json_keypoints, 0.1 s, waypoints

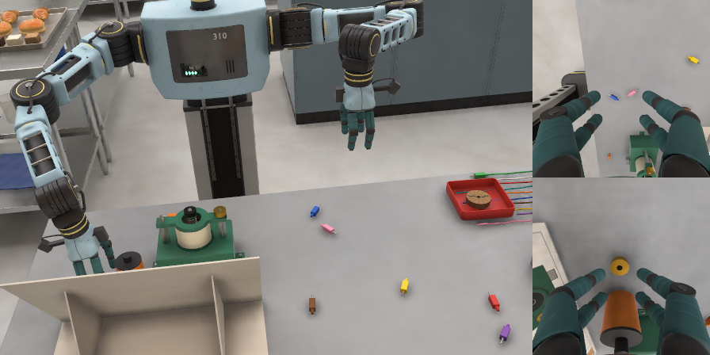R 570 -266 38, -1 18 -98, -100 -1 0, 40, tips 18 -28 131, 19 28 131, -19 28 131, -19 -28 131. L 413 325 236, 0 0 -100, 100 0 0, 54, tips 19 35 131, 19 -35 131, -19 -35 131, -19 34 131. Base. Camera 1477 76 885, -82 3 -57, 8 99 -6
{"right": {"points": [571.1, -287.0, 156.4, 600.3, -265.6, 38.1, 540.2, -266.2, 38.4], "thumb": [18.5, -28.0, 131.2], "index": [18.6, 28.3, 131.2], "middle": [-18.6, 28.0, 131.0], "ring": [-18.6, -27.8, 130.9]}, "left": {"points": [413.6, 325.4, 356.2, 450.6, 325.2, 236.2, 376.4, 325.2, 236.2], "thumb": [19.0, 35.3, 131.0], "index": [18.6, -35.0, 130.6], "middle": [-18.6, -34.9, 131.3], "ring": [-18.6, 34.5, 130.7]}, "base": [0.0, 0.0, 0.000]}

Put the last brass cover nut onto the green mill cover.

{"right": {"points": [573.3, -286.6, 139.1, 603.4, -265.3, 20.9, 542.7, -265.8, 20.9], "thumb": [18.4, -28.1, 131.2], "index": [18.6, 29.0, 131.2], "middle": [-18.6, 28.1, 130.5], "ring": [-18.6, -28.0, 130.5]}, "left": {"points": [413.8, 326.3, 356.7, 450.9, 325.9, 236.7, 376.5, 325.9, 236.7], "thumb": [19.0, 34.8, 131.1], "index": [18.6, -35.1, 130.5], "middle": [-18.6, -34.9, 131.4], "ring": [-18.6, 33.7, 130.7]}, "base": [-0.2, -0.6, 0.000]}
